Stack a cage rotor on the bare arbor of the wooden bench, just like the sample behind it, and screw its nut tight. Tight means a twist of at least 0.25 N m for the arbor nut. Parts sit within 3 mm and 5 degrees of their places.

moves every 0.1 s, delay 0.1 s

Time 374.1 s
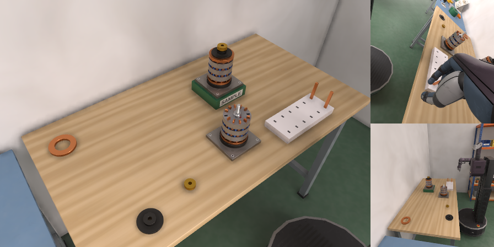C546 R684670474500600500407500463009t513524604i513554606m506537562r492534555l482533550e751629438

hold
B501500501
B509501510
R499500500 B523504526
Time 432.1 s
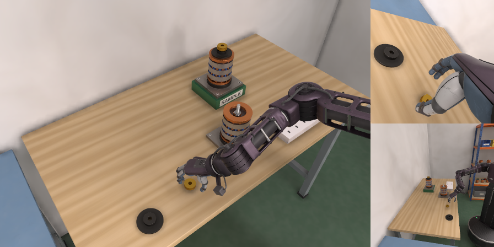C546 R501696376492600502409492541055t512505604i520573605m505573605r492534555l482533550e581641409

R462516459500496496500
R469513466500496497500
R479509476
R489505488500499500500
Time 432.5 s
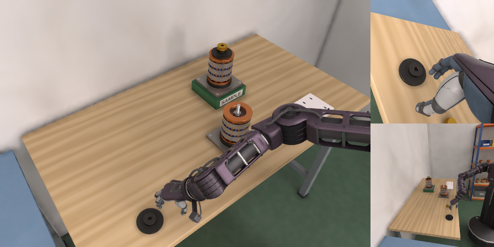C546 R487702361497600501407497536055t513505604i520573605m505573605r492534555l482533550e567644390

hold
hold
R501499500
hold
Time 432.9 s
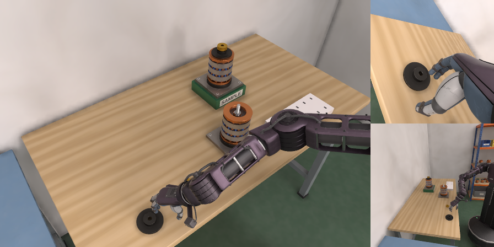C546 R486703359497600501407497536055t512505604i520573605m505573605r492534555l482533550e565645386

hold
hold
R501499500
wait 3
B502500500
B512500499
B526500498
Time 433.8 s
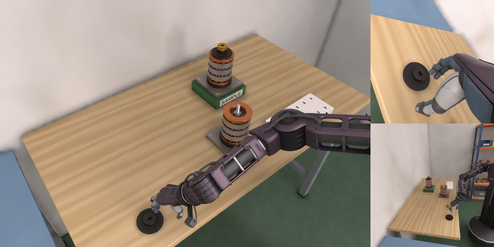C546 R485703360497600501407497536055t512505604i520573605m505573605r492534555l482533550e565645386

B536500498
B537501498
B527501498
hold
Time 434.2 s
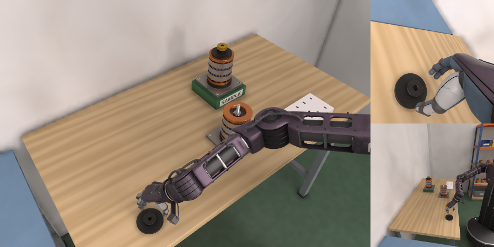C546 R473704362497600501407497536055t512505604i520573605m505573605r492534555l482533550e553645388

hold
hold
hold
hold
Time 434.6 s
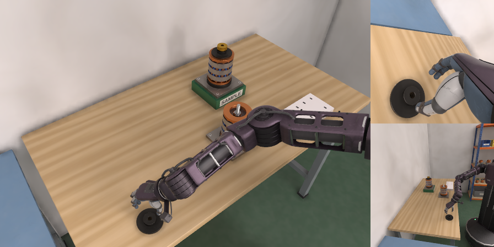C546 R471702363497600501407496537055t512505604i520573605m505573605r492534555l482533550e551644389

R498502499
hold
hold
hold
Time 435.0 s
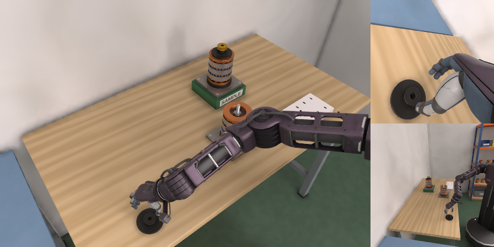C546 R470704363497600501407497537055t512505604i520573605m505573605r492534555l482533550e551645388

hold
R500508498
R501517498
R502524498
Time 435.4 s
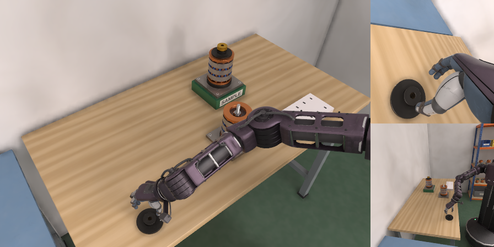C546 R470704363497600501407497537055t512505604i520573605m505573605r492534555l482533550e551645388

R501525498
R501522498
R501519498
R501514498
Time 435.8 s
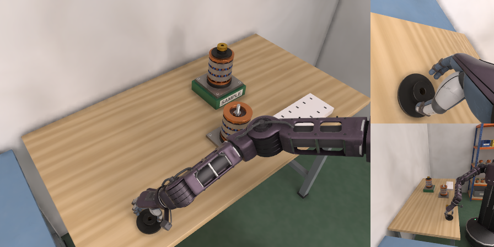C546 R471714362497600501407497537055t512505604i520573605m505573605r492534555l482533550e551650385

R501510499
R501505500
hold
hold
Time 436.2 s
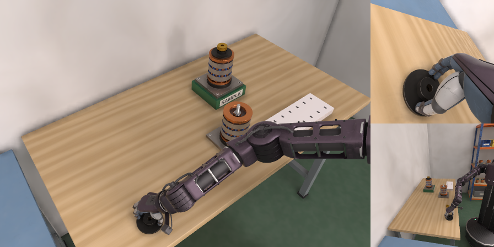C546 R471718362497600501407497537055t512505604i520573605m505573605r492534555l482533550e551653383

hold
Rt500505500i500495500m500495500
hold
Rt500505500i500495500m500495500
Rt500505500i500495500m500495500
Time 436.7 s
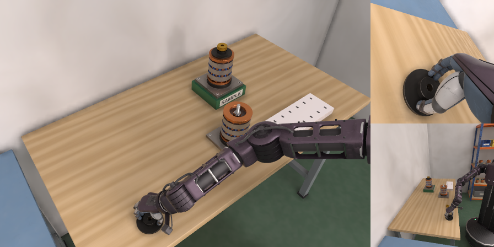C546 R471718362497600501407497537048t513509604i520569605m505569605r492534555l482533550e551653383

Rt500505500i500495500m500495500
Ri500495500m500495500
Rt500504500i500495500m500495500
Rt500504500i500495500m500495500
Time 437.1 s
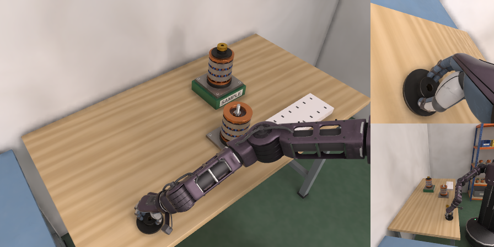C546 R471718362497600501407497537037t513513604i520563605m505563605r492534555l482533550e551653383

Rt500501500i500498500m500501500
Rt501510498i499495499m500495498l500500499
Rt502522495i499490498m499490497r500500498l500500498
Rt502525493i499488497m499487496l501500498
Rt501519496i499490498m500490497r500500497l501500498
Rt501520495i499489497m500489496l501500498
Rr500500498l500500498
Rm500489497r499500498l500500498
hold
Rr500500498l500500498
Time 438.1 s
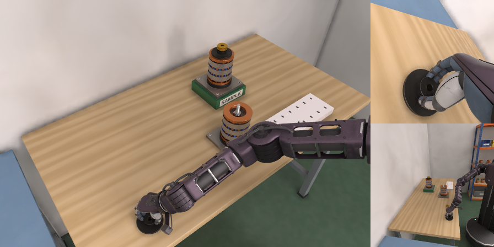C546 R471718362497600501407497537032t513516604i520561605m505561605r492534551l482533546e551653383

hold
Rr500501498l500501498
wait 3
Rr500501499l500501499
R500498499
R500495499
R501491499
R501483499t501522494m499488496r500501499
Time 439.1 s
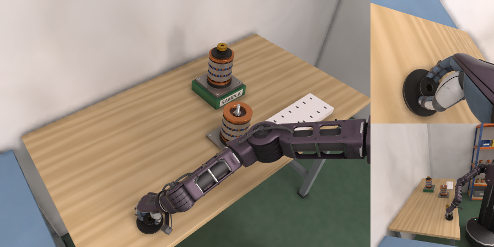C546 R471718362497600501407497537032t513516604i520560605m506561605r492535547l482535543e551652383

R501475500t501525493i498488497m499487496
R504464503t502528491i498486497m499486495e499481517
R508458506t502529491m500485495e503477524
R513451513e507474531
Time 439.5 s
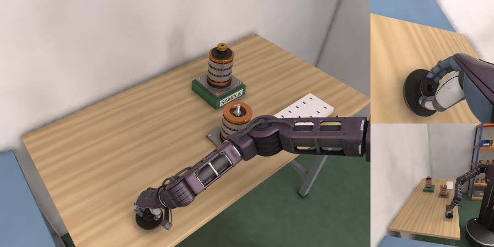C546 R471710363497600501407497537032t512516604i520560605m505561605r492536547l482535543e551649387

R517448518i498485496e512474534
R520445521e515472535
R521443522e517472533
R521443522e517468530
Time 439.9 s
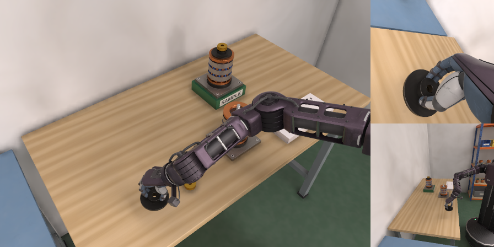C546 R477691369497600501407496537032t512516604i520560605m505561605r492536547l482535542e555638400

R520444521e517457527
R521446521
R522448523
R527458528
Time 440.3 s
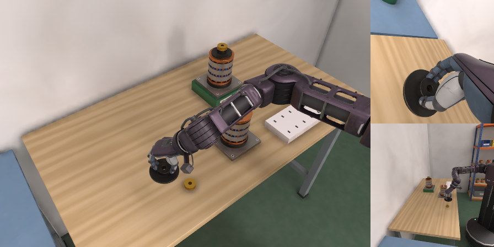C546 R484670378496600501407496537032t512516604i520560605m505561605r492536547l482535542e562624411

R531470534e536463526
R536484539e543471528
R540491544e550486529
R542498544t504530490i499486496e552504527
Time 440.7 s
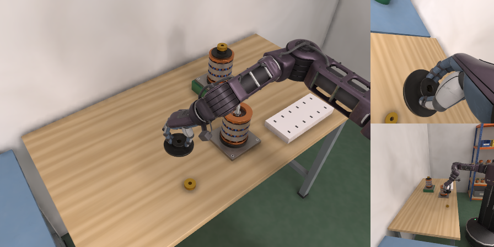C546 R495658391496600502407496537032t512516604i520560605m505561605r492536547l482535542e575613421

R541499545
R541499545
R541498545
R541499544
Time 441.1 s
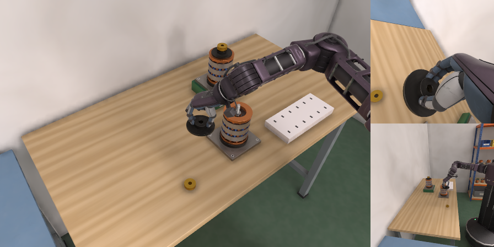C546 R511658409497600501407497537032t512516604i521560605m505561605r492536547l482535542e595616430

R541501544
R540505543
R540509543
R539512543500501500500
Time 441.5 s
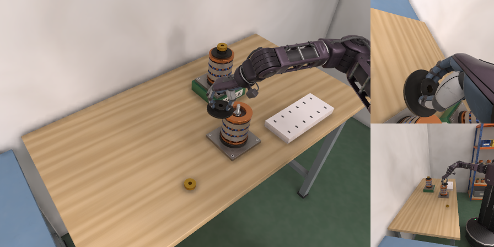C546 R526659427497600501407497537031t513517604i521559605m505561606r492536547l482535542e616620434

R537514540
R530516532
R521517521
R511516511
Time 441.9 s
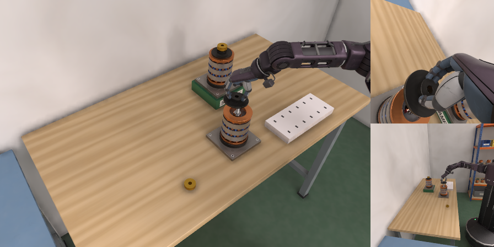C546 R540665443496600501407496537031t513517604i521559605m505561606r492536547l482535542e631623433

R503511503
R500506499
hold
hold
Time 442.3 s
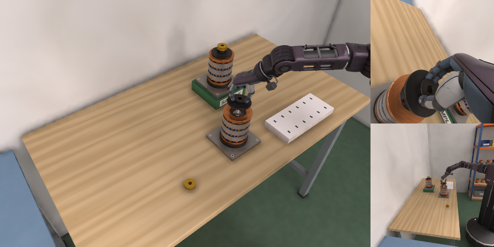C546 R543670446497600501407497537031t513517604i521559605m505561606r492536547l482535542e633623432

hold
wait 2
R499498498
Rt501529491m500484494
hold
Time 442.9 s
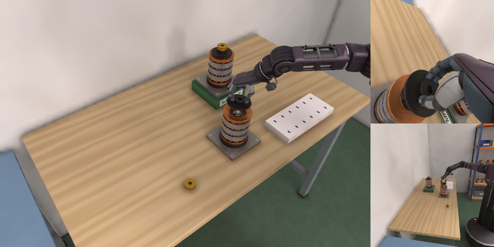C546 R543671446497600501407497537031t513517604i521559605m505561606r492536547l482535542e633623432

hold
hold
R500499498501500499500
R500500497502500497500
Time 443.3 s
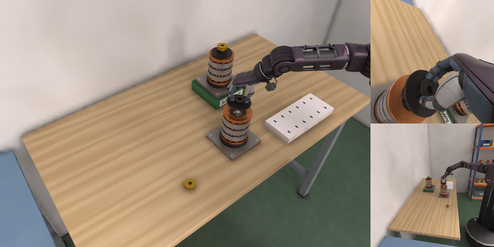C546 R543671446497600501407497537031t512516604i521558605m506561606r492536547l482535542e633623432

R499500497504500496500
R499500497504500497500
R499501497503501498500t504529490
R500502497
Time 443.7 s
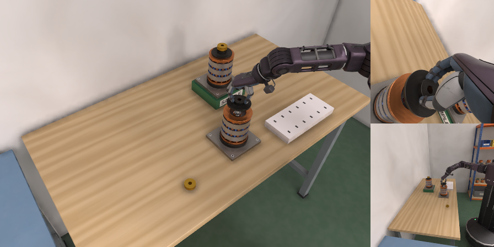C546 R543671446501600505407499537031t512516604i521558605m506561606r492536547l482535542e632623432

R500502498501500499500
R500502499
R500502499
R500502499
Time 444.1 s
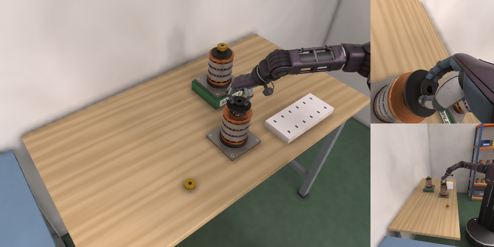C546 R543673446502600507407500538031t513516604i521559605m506561606r492536547l482535542e631623433

R500503498
R500504498
R500505499
R500505499
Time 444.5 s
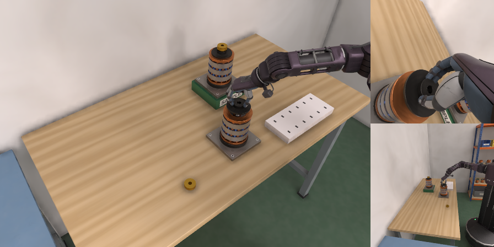C546 R543675445502600506407499538031t513516604i521559605m506561606r492536547l482535542e631623433

R500505499
R500505499
R500505499
R500504498
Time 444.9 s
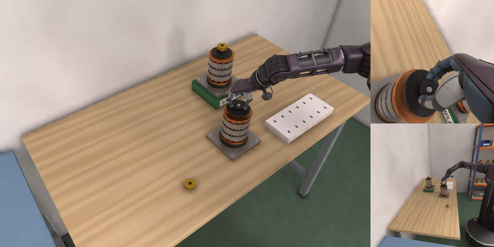C546 R543677445502600506407500538031t514516604i521559605m506561606r492536547l482535542e630623433

R500504498
R500505499
R500505499
R500504499
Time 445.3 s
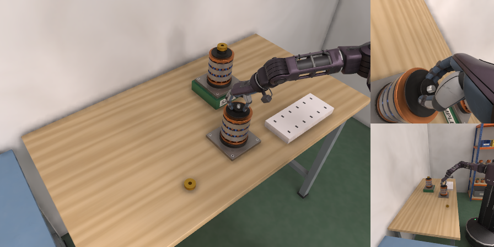C546 R543680445502600506407499538031t514516604i521559605m506561606r492536547l482535542e630623433

hold
hold
R500499499
hold
hold
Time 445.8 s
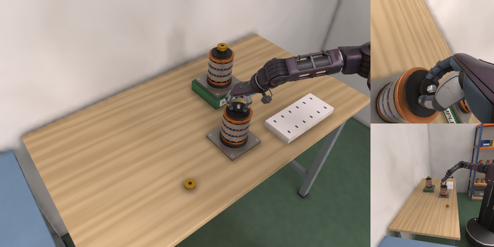C546 R543680445502600507407499538031t514516604i521559605m506561605r492536547l482535542e630623433

hold
Rt501529491i497488497m499484494
hold
R500500499t500518496i499493499m499490497
R500500499t500503500i501498500m500498500
R500499499t501498500i501501500m500502500
Rt501497500i500504500m501504500
R500496499t500493500i500508500m500508500r500499501l500500501
R500489499t499489499i499514499m500512499l501498502
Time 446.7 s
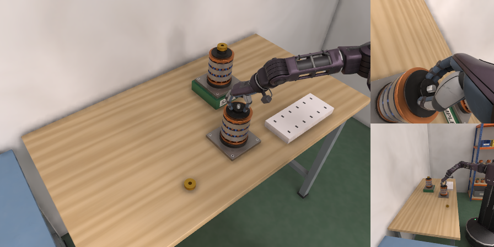C546 R543680445502600507407499538036t514514605i521561605m506564606r492536547l482535542e630623433

R500481498t499492500i499510500m499508500r500500504l500499503
R500472498t499497500r500499503l500499503
R500472499r500499506l500499505
R500482499
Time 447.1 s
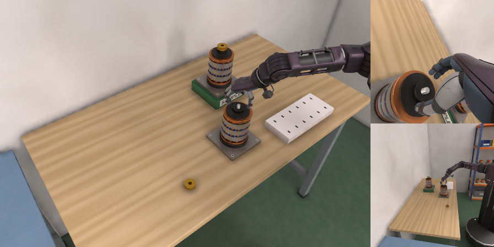C546 R543673445502600507407499538057t513504604i520573605m505574606r492535550l482533545e631623433

R500493499
Rr500500502
Rl500500501
hold
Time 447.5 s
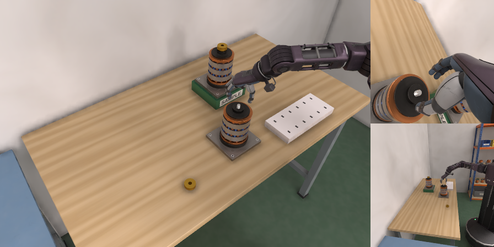C546 R543669445502600507407499538056t513505605i520573605m505574606r492534555l482532549e631623433

hold
Rm500499500
Rt500497500i499504500m500493498
Rt500492500i496509500m499477488
Rt500487499i495513499m499468472
Rt500487499i494511498m500473463
Rm501486473
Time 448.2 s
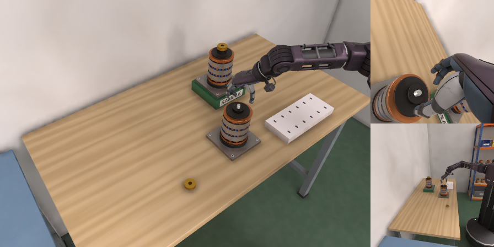C546 R543669445502600507407499538056t513498605i516583605m504550593r492534555l482532550e631623433

Ri498503499m501496488
Rm501499494
Rm500500496
hold
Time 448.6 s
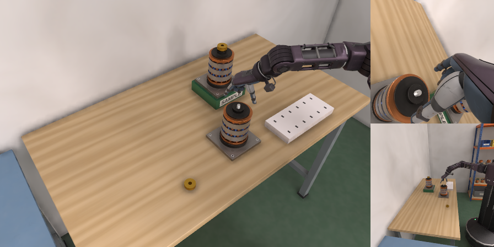C546 R543669445502600507407499538061t513490603i513589604m505537566r492534555l482532550e631623433

R497500497500499500500t500514502i500491502
R492500490500495500500t500516501i500488501
R485500481499489500500i500486501
R477501471499483501500t500504500i500493501m500500499
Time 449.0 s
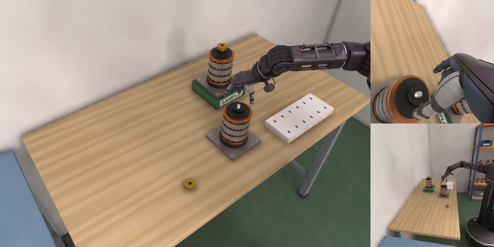C546 R542669444502600506407499536046t513500605i513581605m505537563r492534555l482532550e630622433

R471505465499479501500t500501500i500497500m500500499
R469514462499478501500i500498500m500499500
R469523461498478501500m500500501
R470530462498478501500
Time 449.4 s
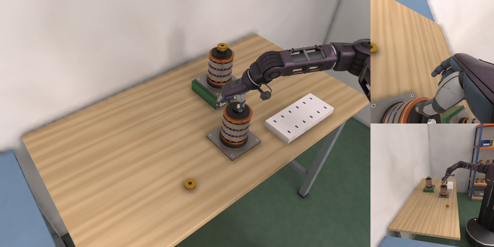C546 R532671432500600505401499511038t513505605i513574606m505537562r492534555l482532550e622622434

R471533463498478501500
R470535463499478501500
R471535463499479501500e456508494
R470535462498478501500e455510491
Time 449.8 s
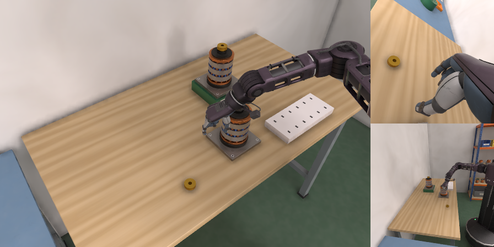C546 R520684418498600503402498481037t513505605i513573606m505537563r492534555l482532550e607624433

R470534462498478501500e455511488
R470533462498478500500e455517484
R472528465499480500500
R477523471499483500500
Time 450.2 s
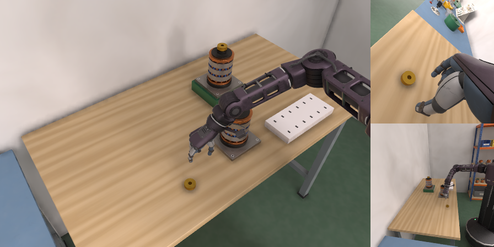C546 R508697403497600499412497453037t513505605i513573606m505537563r492534555l482532550e589629428

R485515479499488501500
R493507489
R499501496500498501500
hold
